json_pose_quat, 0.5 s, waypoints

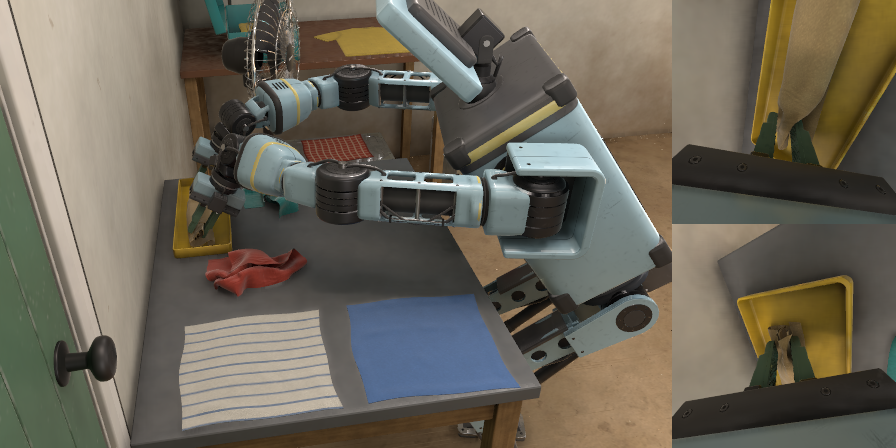R 790 -164 786, 51 11 -85, -83 -18 -52, 19. L 751 31 792, 52 12 -84, -83 -18 -54, 19. Base. Camera 382 1228 1554, 4 -85 -53, -100 -4 -2
{"right": {"position": [0.790, -0.164, 0.786], "rotation": [0.212, -0.749, 0.604, -0.171], "gripper": 0.019}, "left": {"position": [0.751, 0.031, 0.792], "rotation": [0.219, -0.747, 0.603, -0.172], "gripper": 0.019}, "base": [0.000, 0.000, 0.000]}

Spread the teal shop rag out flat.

{"right": {"position": [0.777, -0.168, 0.816], "rotation": [0.195, -0.751, 0.611, -0.159], "gripper": 0.028}, "left": {"position": [0.737, 0.028, 0.824], "rotation": [0.208, -0.752, 0.603, -0.163], "gripper": 0.028}}
